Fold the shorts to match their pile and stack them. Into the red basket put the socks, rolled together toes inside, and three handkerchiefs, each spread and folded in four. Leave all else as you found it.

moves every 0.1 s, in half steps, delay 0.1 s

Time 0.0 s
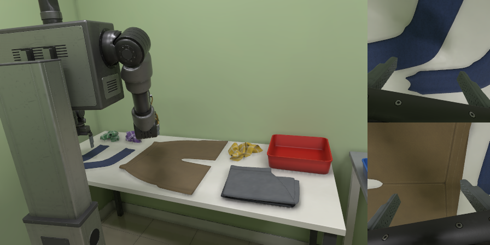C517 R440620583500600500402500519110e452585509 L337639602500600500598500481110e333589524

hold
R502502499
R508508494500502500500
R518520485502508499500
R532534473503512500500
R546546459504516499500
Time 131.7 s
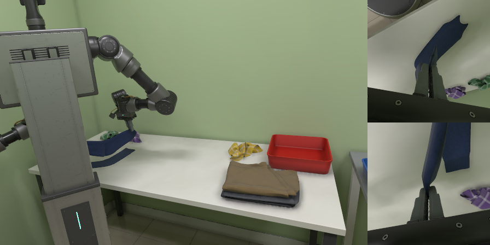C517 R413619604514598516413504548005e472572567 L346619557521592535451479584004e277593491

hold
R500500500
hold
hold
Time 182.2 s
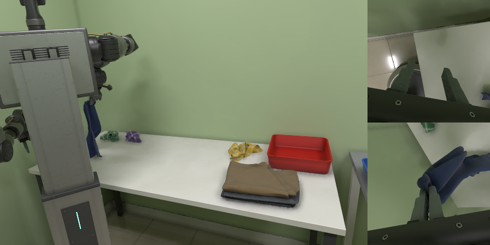C517 R351576624449574545550567446004e421499640 L276629580492598519571492570050e293595495

R478432521514468514500
R477432519514468514500
R477432519514468514500
R480438517514470514500
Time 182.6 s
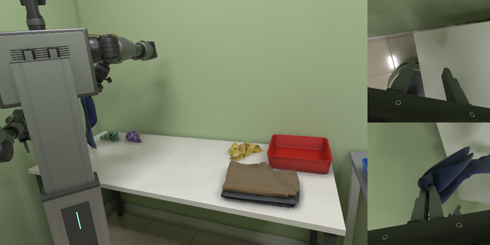C517 R347563628435565539553576464004e448509634 L276629580492598519571492570050e293595495

R486458512509480511500
R494482502504490505500
hold
hold
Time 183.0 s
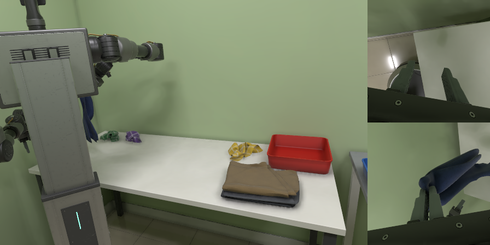C517 R345554631425558533553582477004e457511629 L276629580492598519571492570050e293595495

hold
hold
hold
hold
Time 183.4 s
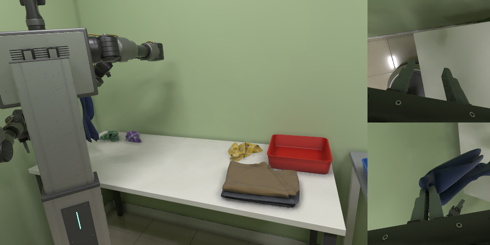C517 R345554630425558533553582477004e457511629 L276629580492598519571492570050e293595495

hold
hold
hold
R500500500
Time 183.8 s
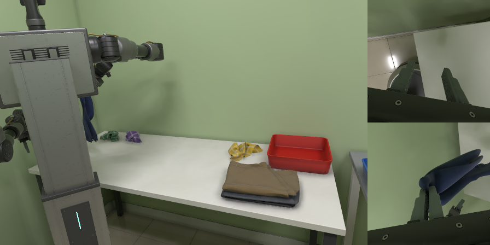C517 R345554630425558533553582477004e457511629 L276629580492598519571492570050e293595495

hold
hold
hold
B499500504
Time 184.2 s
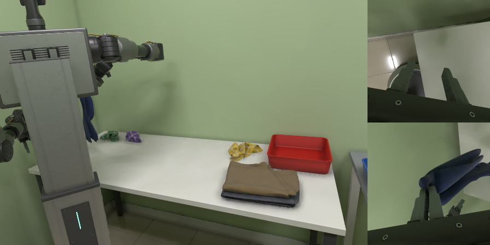C517 R345554630425558533553582477004e457511629 L276629580492598519571492570050e293595495

B497500513
B493500524
R497498497 L497500497 B490500535
R496498495 B487500543
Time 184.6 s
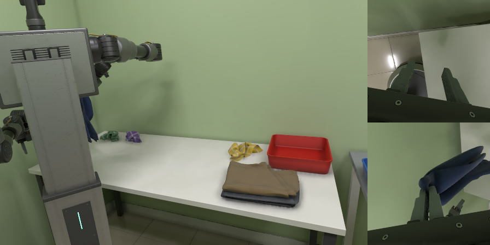C517 R338555628424558529554582479004e449511633 L273629573490598518567493574050e294595488

B484499551
B481499559
B480499565
R500498497 L500498497 B479499569
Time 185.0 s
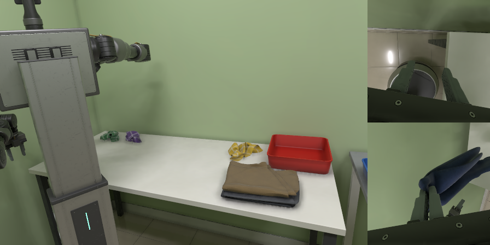C517 R323555617420558517556582488004e433511639 L266629554488598517555492583050e300595474

B478499574
R499500498 B477499576
B477499577
B478499577
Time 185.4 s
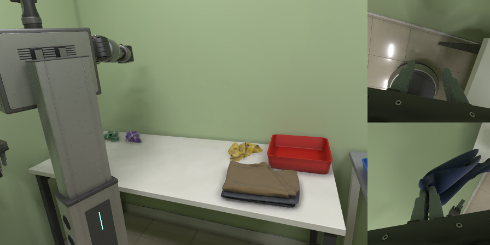C517 R301555595418558497558582502004e399511643 L262629519484598514533492594050e317595448

B478499575
B479499571
B481499565
B484499559
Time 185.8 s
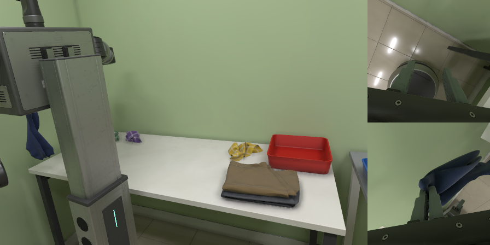C517 R287554571421558479556582515004e373511640 L266629489482598510511492599050e334595432

B486499551
R500500503 B488499543
B491499532
L500500503 B495500522
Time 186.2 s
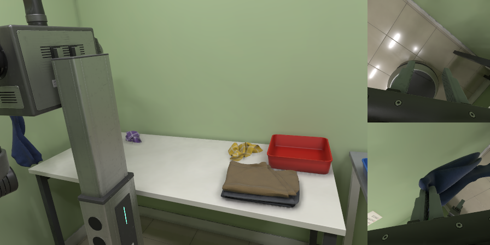C517 R281554555425558469553582522004e358511636 L271629470480598507498492600050e346595424

B498500511
R500500506 L498500504 B494500505
B484499503
R504498499 B471500500
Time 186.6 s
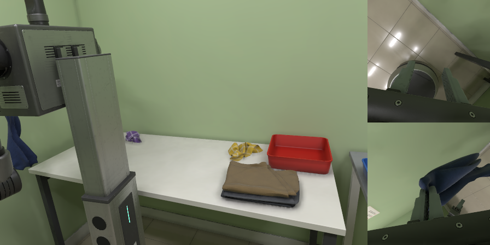C517 R281555552426558467553582524004e357511635 L273629467480598507495492600050e348595423

B459500495
B449500494
B440500496
B435501495
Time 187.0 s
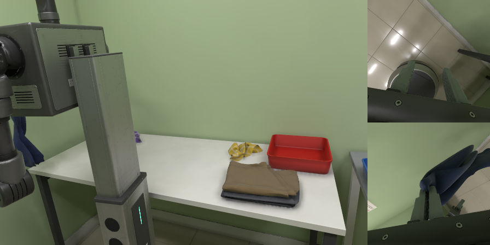C517 R298554545426558466552582524004e376511628 L291629460480598506493492599050e369595416

B433501495
B433501496
B436501498
B441501498
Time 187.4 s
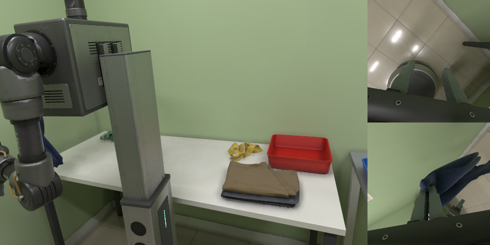C517 R322554539426558466552582524004e396511623 L314629454480598506494492600050e389595411

B449501499
B460501499
B472501500
B486501501
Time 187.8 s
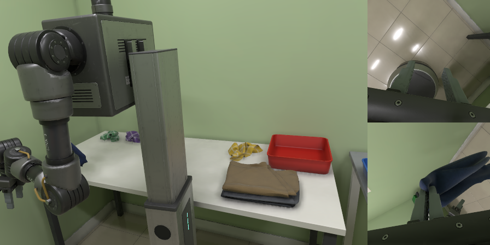C517 R344554533425557466552582524004e418511617 L336629448480598506494492600050e410595405

B496501500
R491504502 B500501496
B501501489
B501501481
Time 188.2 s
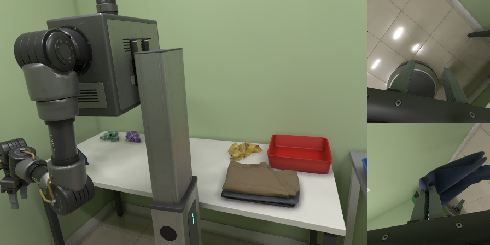C517 R346554533425558467553582524004e422511616 L338629448480598507495492600050e413595404

B500501473
L504498502 B500501467
R503500503 B500501461
B500501455
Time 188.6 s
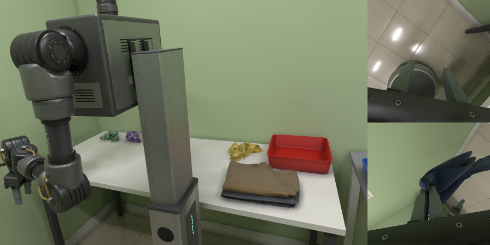C517 R353554542423558473554582519004e438511618 L338629458481598508503492600050e407595409

B500501448
B500501443
L501500502 B500501438
L501500502 B500501433
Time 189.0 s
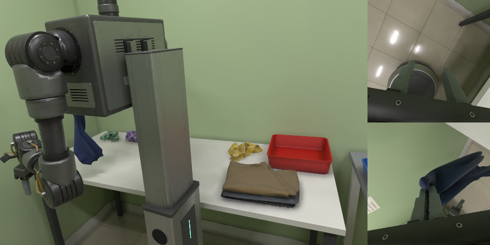C517 R365555555420558483556582512004e457511619 L338629473482598511516492598050e402595414

B500501430
R500500500 B500501425
B500501422
B500501419
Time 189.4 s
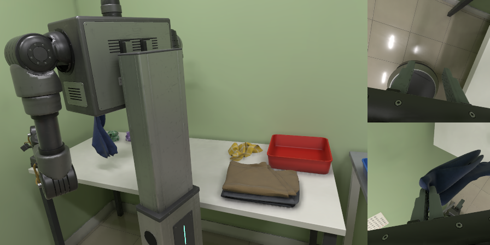C517 R386555571418558500558582500004e489511615 L344629497485598514536492593050e393595426

B500501417
B500501414
R502500499498502501500 B501501411
B501501411
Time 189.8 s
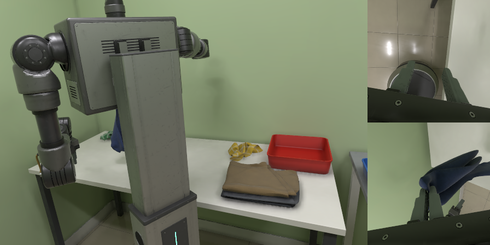C517 R414555584421558519556582487004e525511602 L356629522488598517557492582050e387595441

B501501412
R500498500 B500501411
B500501412
B501502413
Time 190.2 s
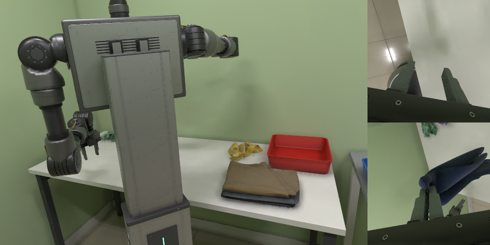C517 R452555590429557542549582470004e567511572 L378629548494598520578492562050e384595463

B501502414
B501502416
B501502418
B501502423
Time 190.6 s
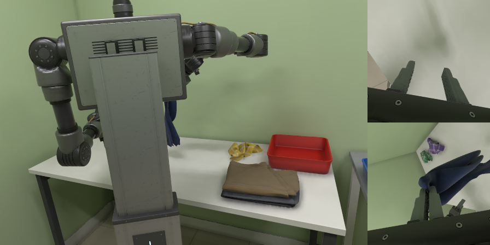C517 R484554587442557558540582459004e591511542 L401629564499598521591492541050e387595480

B501502425
B501502430
R497500500 B501502434
B501502439
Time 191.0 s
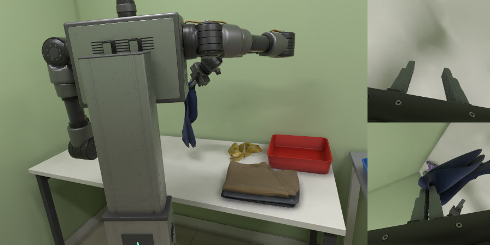C517 R510554577455557569531582452004e605511512 L424629572503598521597492521050e393595494

B501502445
B501502451
B501502456
R498498501 B502502461
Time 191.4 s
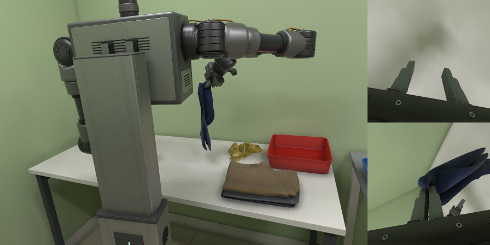C517 R527555567466557575523582448004e610511489 L442629575506598520600492506050e399595502

B502502468
R497500503 L498500501 B501502473
B500502480
B501502489
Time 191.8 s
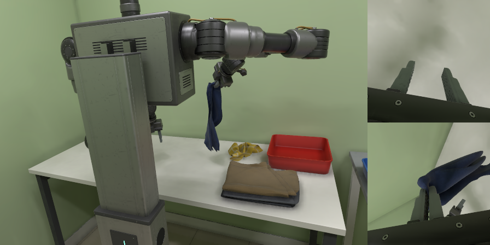C517 R536555561473557577518582446004e612511477 L453629576508598519600492496050e402595507

R497498500500498500500 L496500498 B501502496
hold
hold
hold
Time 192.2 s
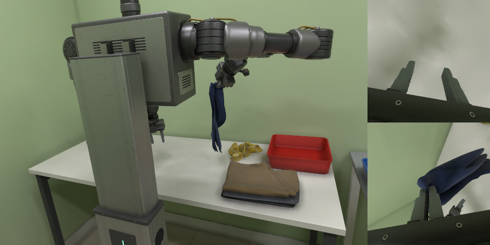C517 R537554560474557578518582446004e612511476 L454629576508598519600492495050e402595507

hold
B500500500
hold
hold
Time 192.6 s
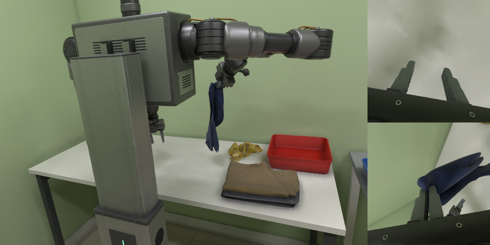C517 R538554560474557578518582446004e612511476 L454629576508598519600492495050e402595507

hold
hold
hold
hold
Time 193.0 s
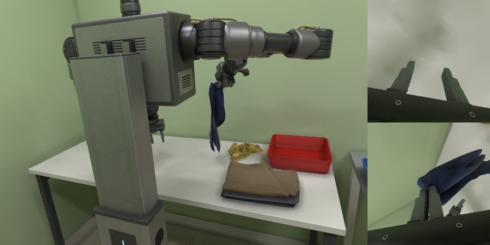C517 R537554560474557578518582446004e612511476 L454629576508598519600492495050e402595507

hold
hold
hold
hold
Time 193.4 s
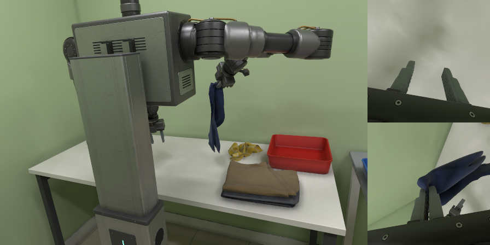C517 R537554560474557578518582446004e612511476 L454629576508598519600492495050e402595507

hold
hold
hold
hold
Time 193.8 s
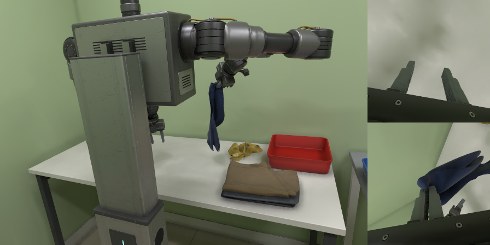C517 R537554560474557578518582446004e612511476 L454629576508598519600492495050e402595507

hold
hold
hold
hold
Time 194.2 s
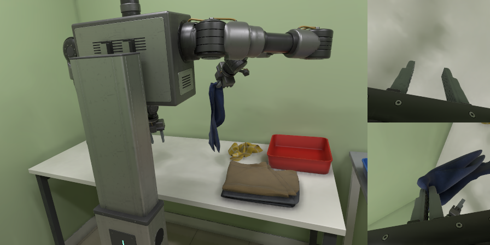C517 R537554560474557578518582446004e612511476 L454629576508598519600492495050e402595507

hold
hold
hold
hold
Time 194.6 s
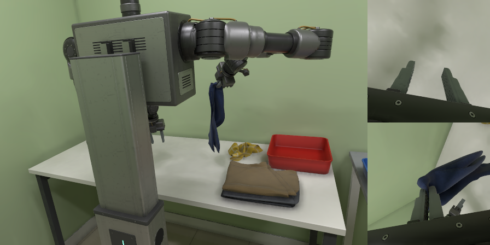C517 R537554560474557578518582446004e612511476 L454629576508598519600492495050e402595507

hold
hold
hold
hold
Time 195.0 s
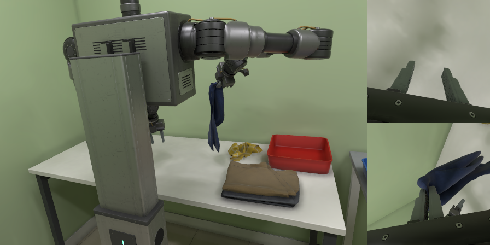C517 R537554560474557578518582446004e612511476 L454629576508598519600492495050e402595507

hold
hold
hold
hold
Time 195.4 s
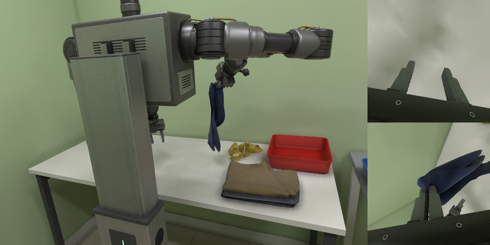C517 R537554560474557578518582446004e612511476 L454629576508598519600492495050e402595507

hold
hold
hold
hold
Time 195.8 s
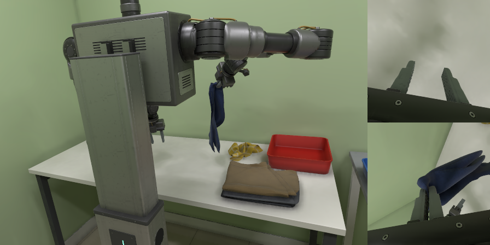C517 R537554560474557578518582446004e612511476 L454629576508598519600492495050e402595507

hold
hold
R497498505 L506492498509514498540
R495494512 L515486496517526496500
